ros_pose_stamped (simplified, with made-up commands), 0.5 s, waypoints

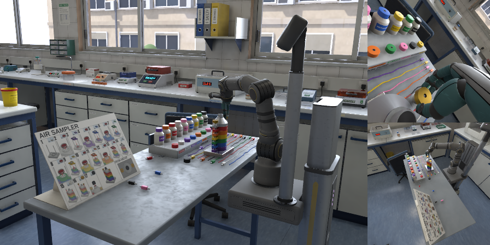R 389 -235 195, 0 0 -100, 27 -96 0, 25, tips 9 20 104, 20 57 105, 4 57 106. Base. Camera -365 1462 606, 50 -83 -24, -86 -52 1
pose: {position: {x: 0.3889, y: -0.2354, z: 0.1948}, orientation: {x: 0.991, y: 0.135, z: 0.002, w: 0.001}}
gripper: {position: 0.0250}
thumb: {thumb_x: 0.0091, thumb_y: 0.0197, thumb_z: 0.1042}
index: {index_x: 0.0200, index_y: 0.0571, index_z: 0.1052}
middle: {middle_x: 0.0039, middle_y: 0.0574, middle_z: 0.1055}
base: {forward: 0.0000, left: 0.0000, turn_left: 0.000}

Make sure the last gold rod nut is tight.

pose: {position: {x: 0.3885, y: -0.2355, z: 0.1952}, orientation: {x: 0.968, y: 0.249, z: 0.002, w: 0.001}}
gripper: {position: 0.0393}
thumb: {thumb_x: 0.0117, thumb_y: 0.0134, thumb_z: 0.1042}
index: {index_x: 0.0180, index_y: 0.0660, index_z: 0.1053}
middle: {middle_x: 0.0039, middle_y: 0.0645, middle_z: 0.1055}
base: {forward: -0.0001, left: -0.0001, turn_left: 0.000}
